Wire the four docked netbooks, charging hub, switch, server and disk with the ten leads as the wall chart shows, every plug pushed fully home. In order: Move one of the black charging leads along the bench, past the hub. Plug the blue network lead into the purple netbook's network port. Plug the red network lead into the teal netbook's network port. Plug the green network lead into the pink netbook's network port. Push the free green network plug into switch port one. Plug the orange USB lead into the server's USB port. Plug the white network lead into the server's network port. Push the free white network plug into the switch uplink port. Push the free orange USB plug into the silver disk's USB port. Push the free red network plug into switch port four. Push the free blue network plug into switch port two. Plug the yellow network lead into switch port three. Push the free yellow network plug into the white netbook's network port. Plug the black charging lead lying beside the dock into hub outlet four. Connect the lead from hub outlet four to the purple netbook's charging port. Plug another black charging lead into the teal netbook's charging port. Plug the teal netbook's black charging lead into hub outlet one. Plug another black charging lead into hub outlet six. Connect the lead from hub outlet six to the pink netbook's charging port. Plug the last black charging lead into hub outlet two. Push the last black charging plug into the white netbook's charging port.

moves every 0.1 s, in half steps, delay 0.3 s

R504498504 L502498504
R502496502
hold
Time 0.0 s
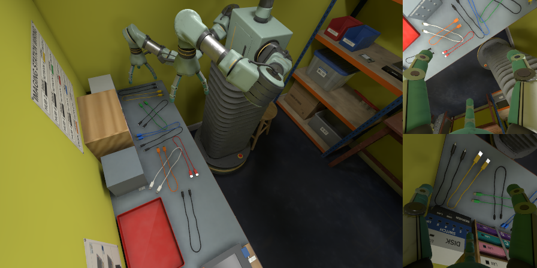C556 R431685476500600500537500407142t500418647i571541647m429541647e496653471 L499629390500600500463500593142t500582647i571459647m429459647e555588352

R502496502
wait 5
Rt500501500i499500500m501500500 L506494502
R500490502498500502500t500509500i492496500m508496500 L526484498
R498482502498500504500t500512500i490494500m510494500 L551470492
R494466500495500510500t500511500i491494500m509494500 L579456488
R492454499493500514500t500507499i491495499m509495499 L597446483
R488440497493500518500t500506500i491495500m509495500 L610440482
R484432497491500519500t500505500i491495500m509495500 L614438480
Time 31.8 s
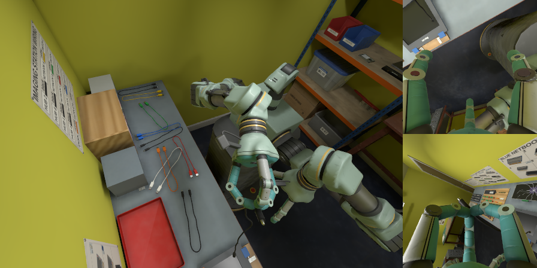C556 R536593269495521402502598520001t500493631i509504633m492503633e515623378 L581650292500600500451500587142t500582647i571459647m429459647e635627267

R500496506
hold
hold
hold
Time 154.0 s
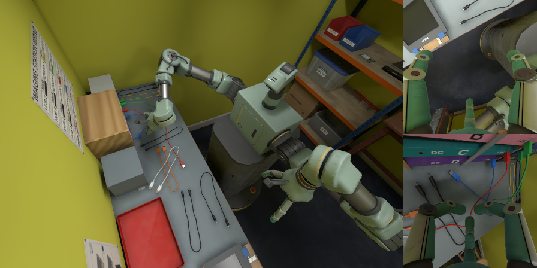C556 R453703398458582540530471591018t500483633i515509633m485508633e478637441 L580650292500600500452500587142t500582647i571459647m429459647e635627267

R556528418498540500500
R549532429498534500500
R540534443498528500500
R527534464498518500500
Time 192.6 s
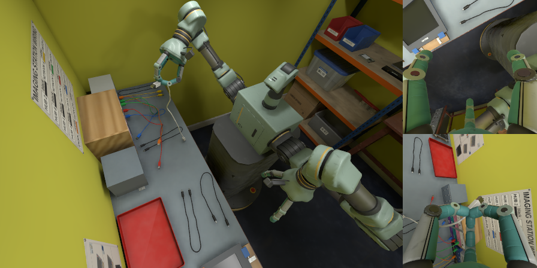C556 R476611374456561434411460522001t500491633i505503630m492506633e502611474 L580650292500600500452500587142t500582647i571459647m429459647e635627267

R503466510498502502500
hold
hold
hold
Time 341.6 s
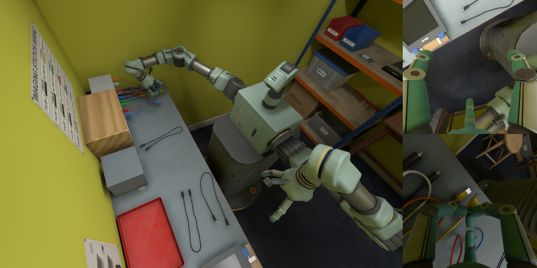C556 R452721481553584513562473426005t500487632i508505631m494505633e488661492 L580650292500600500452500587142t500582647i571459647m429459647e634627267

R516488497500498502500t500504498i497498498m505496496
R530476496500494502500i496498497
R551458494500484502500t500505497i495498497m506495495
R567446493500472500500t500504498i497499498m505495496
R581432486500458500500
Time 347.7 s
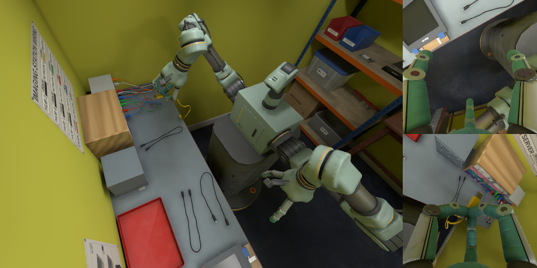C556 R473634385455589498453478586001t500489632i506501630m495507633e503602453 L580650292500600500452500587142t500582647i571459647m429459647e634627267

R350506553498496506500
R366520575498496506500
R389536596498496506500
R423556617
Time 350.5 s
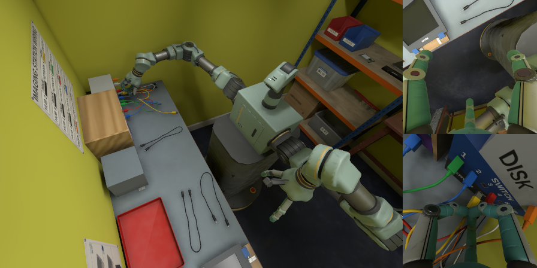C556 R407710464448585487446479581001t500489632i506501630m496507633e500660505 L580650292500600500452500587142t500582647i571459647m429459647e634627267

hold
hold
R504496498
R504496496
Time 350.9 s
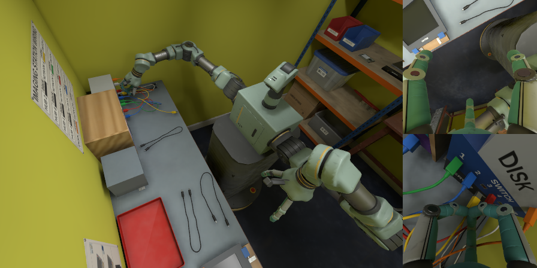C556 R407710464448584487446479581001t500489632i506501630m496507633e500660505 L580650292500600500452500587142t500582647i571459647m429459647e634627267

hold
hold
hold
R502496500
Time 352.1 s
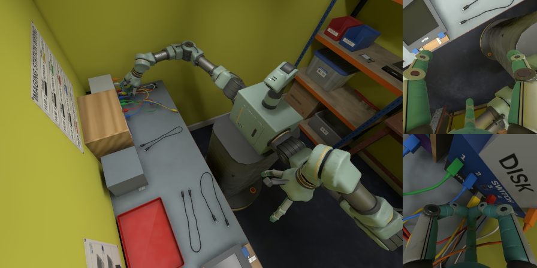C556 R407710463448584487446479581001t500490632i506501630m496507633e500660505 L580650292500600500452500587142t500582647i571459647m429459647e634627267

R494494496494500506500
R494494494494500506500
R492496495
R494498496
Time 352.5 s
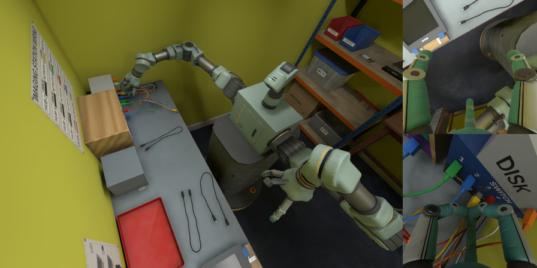C556 R406709463446583486446479582001t500490632i506501630m496507633e500660505 L580650292500600500452500587142t500582647i571459647m429459647e634627267

R494500498
R496500498
R496500500
R496500500500500502500
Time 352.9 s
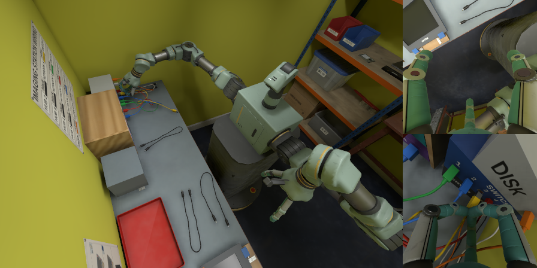C556 R405709462445582484446480582001t500490632i506501630m496507633e500661505 L580650292500600500452500587142t500582647i571459647m429459647e634627267

R496500500
hold
R498498498
R496496498500498500500
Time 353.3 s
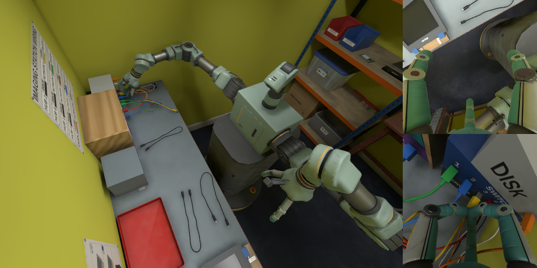C556 R404710462445582484446480582001t500490632i506501630m496507633e499660505 L580650292500600500452500587142t500582647i571459647m429459647e634627267

R496494496500496500500
R494494496500492500500
R492494495500486500500
R492496495500486502500
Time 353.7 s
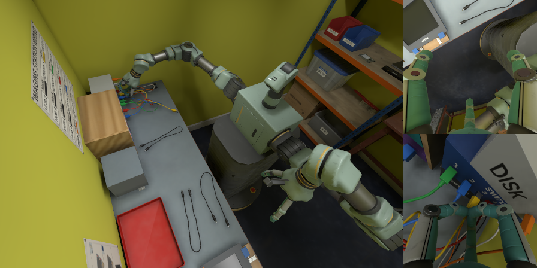C556 R404710462445582483446480582001t500490632i506501630m496507633e499660504 L580650292500600500452500587142t500582647i571459647m429459647e634627267

hold
hold
hold
hold
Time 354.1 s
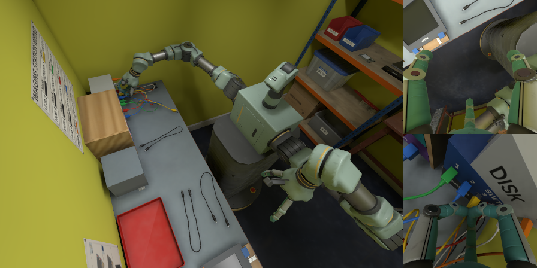C556 R403710462446582480441480579001t500489632i506501630m495507633e498660504 L580650292500600500452500587142t500582647i571459647m429459647e634627267

R498496496500498500500
R496496496500490500500
R492496495500482500500
R490496493500478500500
R489496491500480500500
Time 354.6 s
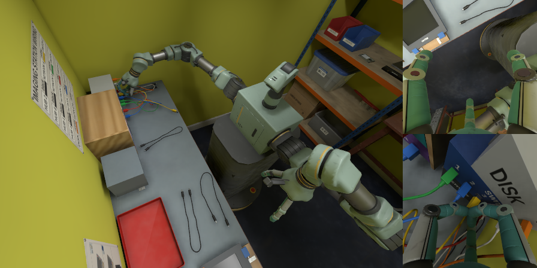C556 R402710461446582479440480577001t500489632i506501630m495507633e498660504 L580650292500600500452500587142t500582647i571459647m429459647e634627267

R487496489
R485496489
R483496489500496502500
R481496487
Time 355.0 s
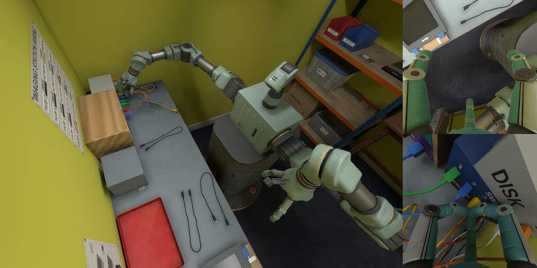C556 R402710461449582474433481571001t500489632i506501630m495507633e497660503 L580650292500600500452500588142t500582647i571459647m429459647e634627267

R479496484
R479496484
R483496487
R500498498
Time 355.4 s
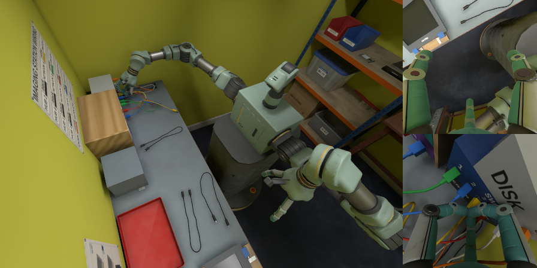C556 R401710461450582473431481570001t500489632i506501630m495506633e496660501 L581650293500600500452500588142t500582647i571459647m429459647e634627267

hold
hold
hold
hold
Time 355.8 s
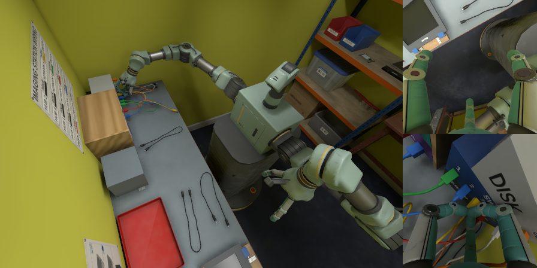C556 R400710461449582473431481570001t500488633i506500630m494506633e496660501 L581650293500600500452500588142t500582647i571459647m429459647e634627267

hold
R498496494500498504500
R498496494497498508500
R498496494495498510500
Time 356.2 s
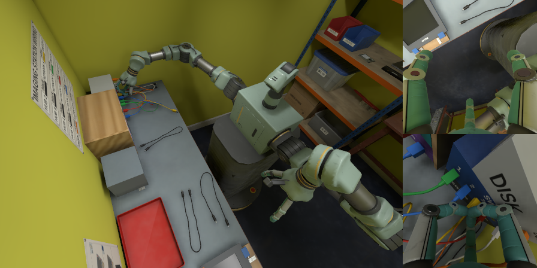C556 R401710460449582472431481570001t500489633i506500630m495506633e496660502 L580650292500600500451500587142t500582647i571459647m429459647e634627267

R498496494495500512500
R496496494495500512500
R496496494495500512500
hold
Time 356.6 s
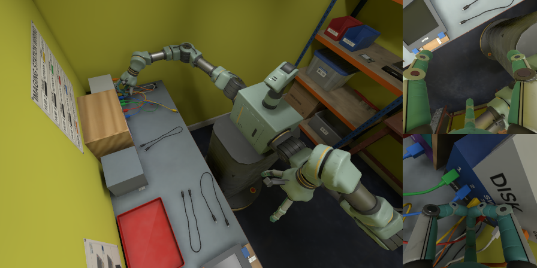C556 R401710460447580472431480570001t500489633i506501630m494506633e497661503 L580650292500600500452500587142t500582647i571459647m429459647e634627267

hold
hold
hold
R502496496500498502500i491497493m513490489
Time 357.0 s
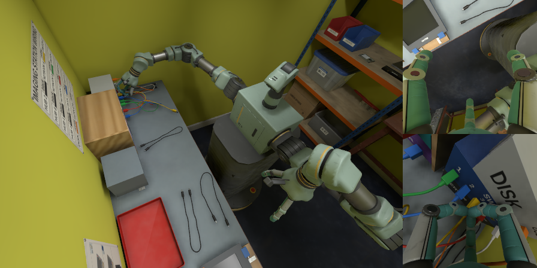C556 R401710460443576470433478571001t500489633i506501630m494506633e499663505 L580650292500600500452500587142t500582647i571459647m429459647e634627267

R506496498t500507495i495500496m508493492
R506496500t500500498i503504500m498498497
R510492501t500495500i508507502m492502499
R526478508500498500500t500493501i508507503m491503500
R547462513500496496500t500493501m491504501
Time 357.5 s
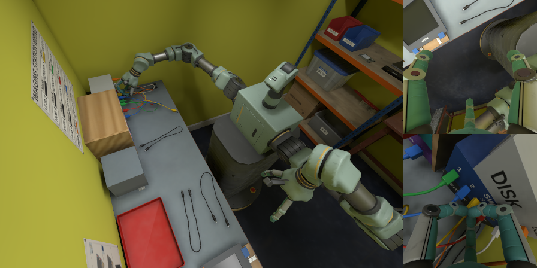C556 R401710460442576470433477571001t500489632i506501630m494506633e500663505 L580650292500600500452500587142t500582647i571459647m429459647e634627267

R573450517499490486500t500495501i503502501m493503501
R593446513500484474500t500499500m497501500
R602456503501478464500t500501500m501500500
R603466493501476460500
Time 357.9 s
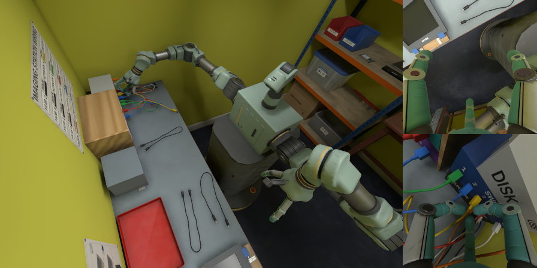C556 R404707461443576469432478570016t500483632i513508632m486508632e502663508 L580650292500600500451500587142t500582647i571459647m429459647e634627267

R599478487501474458500
R593486483501474456500
R590494480503472456500
R586498478505472456500
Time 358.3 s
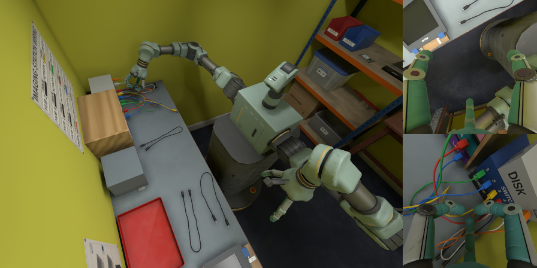C556 R421700462462585464421491561019t500483633i514508633m485509632e506663512 L580650292500600500452500587142t500582647i571459647m429459647e634627267

R584502478507474456500
R582506478507474456500
R582510478509474457500
R582514478509474459500e481476479
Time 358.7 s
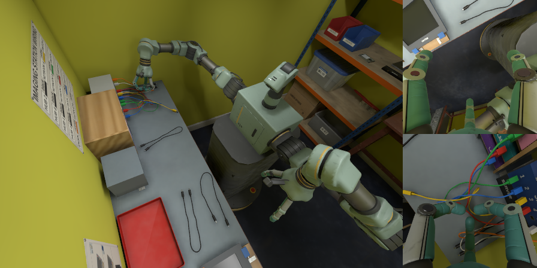C556 R435700460486591461414508550018t500483632i514508633m485509632e505662511 L580650292500600500452500587142t500582647i571459647m429459647e634627267

R586518476509474459500e479482478
R588522476511474459500
R592530477513474461500
R592536477513476463500
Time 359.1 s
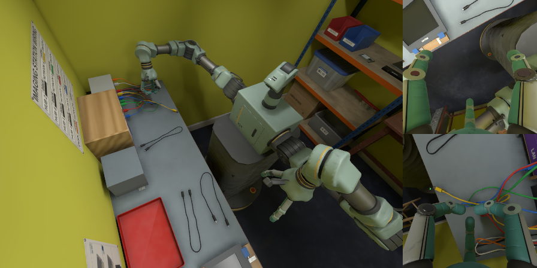C556 R450702455517593467412529537018t500483632i514508633m485509632e502659508 L580650292500600500452500587142t500582647i571459647m429459647e634627267

R584542478510480467500
R572546481508484473500
R549544487507488480500
R529540494
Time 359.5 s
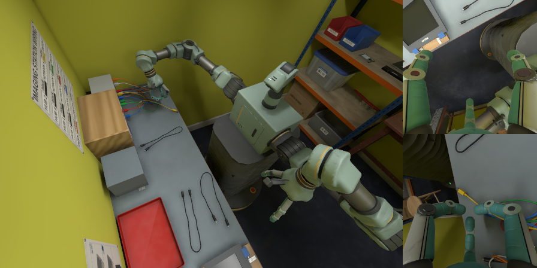C556 R465707452541588477415546527018t500483632i514508633m485509632e500658505 L580650292500600500452500587142t500582647i571459647m429459647e634627267

R512526497502496494500
hold
hold
R502498500
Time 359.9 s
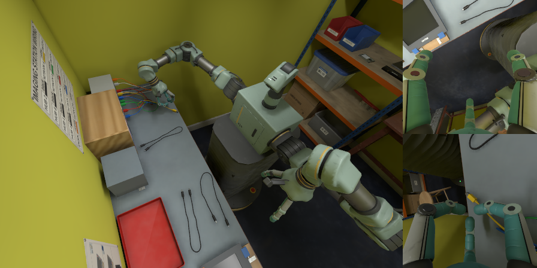C556 R473715450551584483419554524018t500483632i514508633m485509632e498659504 L580650292500600500452500587142t500582647i571459647m429459647e634627267

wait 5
R510516499500504500500
R518536495500506500500
R524552496502508500500
R524556496502508500500
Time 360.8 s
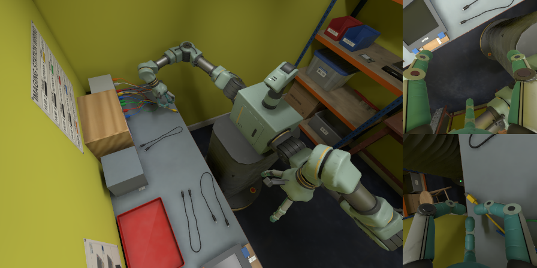C556 R473716450552584483420555524018t500483632i514508633m485509632e498660503 L580650292500600500452500587142t500582647i571459647m429459647e634627267

R520552497
R514544497500506502500
R508534499
R504526498
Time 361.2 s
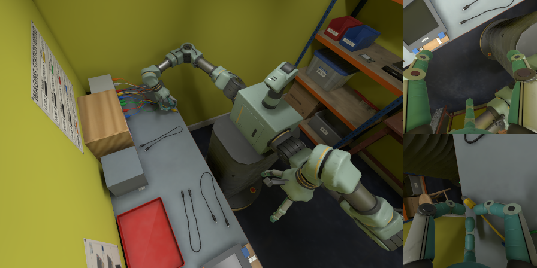C556 R477724449552584482421555527018t500483632i514508633m485509632e499663505 L580650292500600500452500587142t500582647i571459647m429459647e634627267

R504514500500500500500
hold
Ri497498500m503498500
Ri496498500
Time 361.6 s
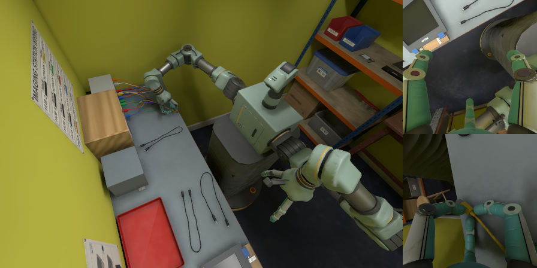C556 R478730449551584481421554529018t500483632i514508632m485509632e499665506 L580650292500600500452500587142t500582647i571459647m429459647e634627267

Ri496498500m504498500
Ri496498500m504498500
Rt500499501i496498500m504498501
Ri500501500m504498500
Ri499500500m500501500
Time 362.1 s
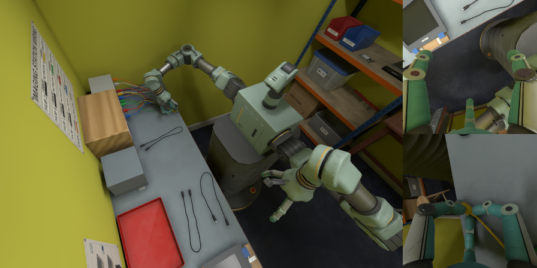C556 R478730449551584481421554529014t500483632i511506632m487507632e499665505 L580650292500600500452500587142t500582647i571459647m429459647e634627267

Rt500502499i496499497m503499497
Rt500504499i494498497m505498497
Rm505498497
Rt500503499
hold
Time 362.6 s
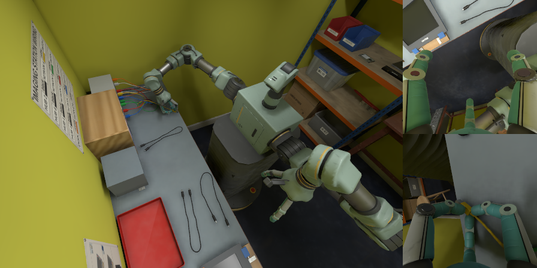C556 R478730448551584481421554529011t500483631i510505633m490505633e499665505 L580650292500600500452500587142t500582647i571459647m429459647e634627267

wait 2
R502498500
hold
R502494500
R502492502
R504486500t500500501
R502480500t500501501i497499498m504499498
R502474500t500500501m503499499
R502468500t500501500
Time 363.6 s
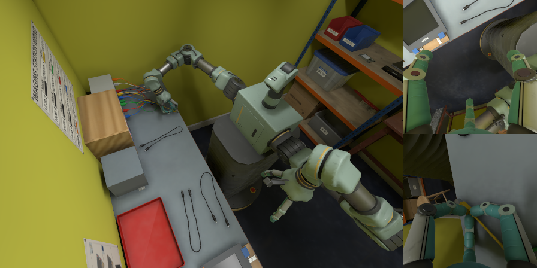C556 R478730449551584481421554529008t500485631i509505632m490505632e499665505 L580650292500600500452500587142t500582647i571459647m429459647e634627267

R502462500
R502460500i496499498m504499498
R502462500t500501500
R502472500
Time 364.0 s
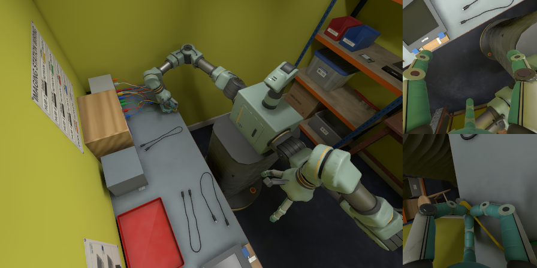C556 R478727449551584481421554529008t500485632i509504632m491504632e500665506 L580650292500600500452500587142t500582647i571459647m429459647e634627267

hold
Ri496498498
Rt500501500
hold
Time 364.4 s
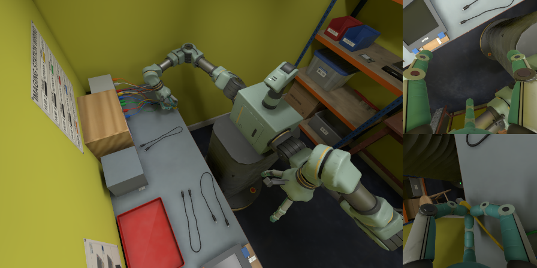C556 R478721449551584481421554529007t500486631i509504633m491504633e500663506 L580650292500600500452500587142t500582647i571459647m429459647e634627267

Rm505499498
R502488500502504500500t500503499i493497496m507497496
R502472500508512501500t500505497i490495493m510496493e502488500
R502454500514524499500t500505497i489495492e506480502
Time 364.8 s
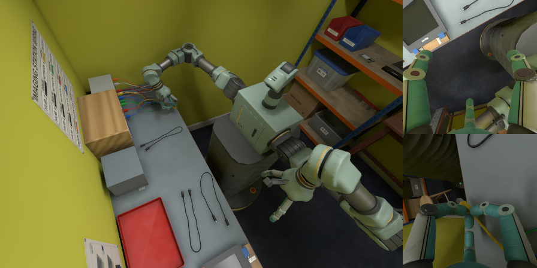C556 R478721449551584481421554529007t500486631i509504633m491504633e500663506 L580650292500600500452500587142t500582647i571459647m429459647e634627267

R502444500520534497500m511495492e502482500
R500438500527544494500e498482496
R496434498531552490500m511496493
R490436497533558486500t500502500
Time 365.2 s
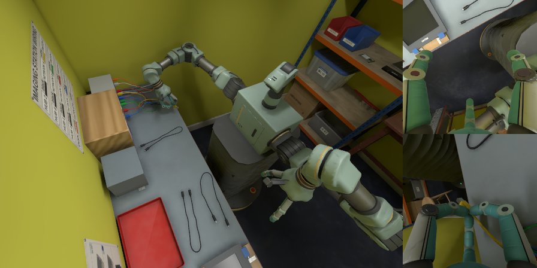C556 R478718449550584481422554533005t500488630i509503633m491504633e501662507 L580650292500600500452500587142t500582647i571459647m429459647e634628267

R482438495533560482500
R478442492532562480500
R473446492530562476500i488496493
R469454492528562474500
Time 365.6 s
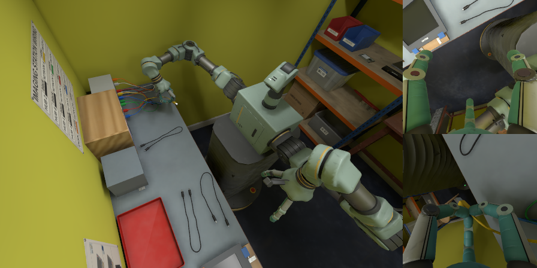C556 R477707448549585482439549562002t500490629i508502633m491502633e501659506 L580650292500600500452500587142t500582647i571459647m429459647e634628267

R465458491526562470500t500502499i488496492m512496492
R463464489522562468500t500503499
R461468489519562465500
R459472491515562465500
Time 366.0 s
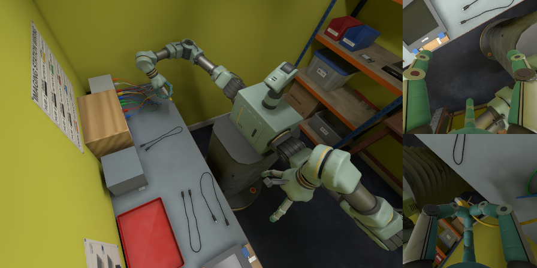C556 R472699447553582478471541586002t500491629i508502633m491502633e498655502 L580650292500600500452500587142t500582647i571459647m429459647e634628267

R459476491511562465500
R457478491507562464500
R459480491503562462500
R459480491499562462500
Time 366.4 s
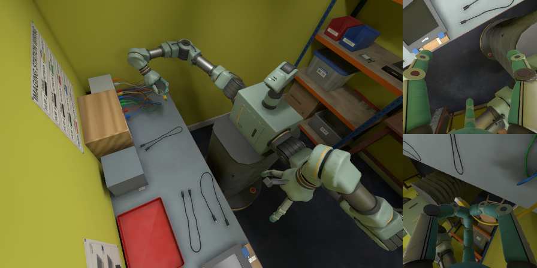C556 R466693445558574468511532594002t500491630i508501634m491502633e494654497 L580650292500600500452500587142t500582647i571459647m429459647e634627267

R459480491495562462500e492518495
R458480493491562463500e502522506
R458480493486562465500e507524515
R459480491482564467500
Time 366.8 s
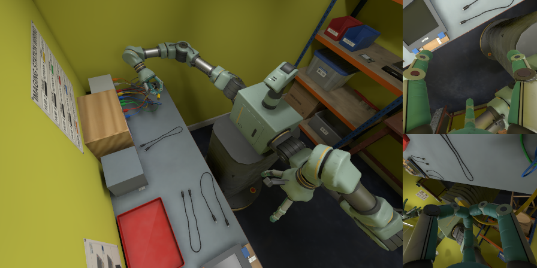C556 R458690443558563449549523584002t500491630i508501634m491502633e491656495 L580650292500600500452500587142t500582647i571459647m429459647e634628267

R459482491478564468500
R457480489476564470500t500503498i487496491m513496491
R457478489472564472500t500504498i486495490m514495490
R455478489470564476500t500505497i485494489m515495489
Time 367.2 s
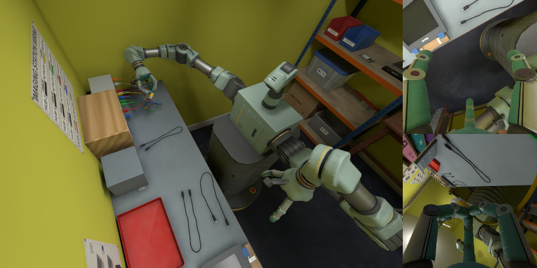C556 R451687441548548426578515560002t500491630i508501634m491502633e492659497 L580650292500600500452500587142t500582647i571459647m429459647e634628267

R453480487468562478500t500506497i484494488m516494488
R453482487467560482500
R453486485467558486500
R455488485471554490500
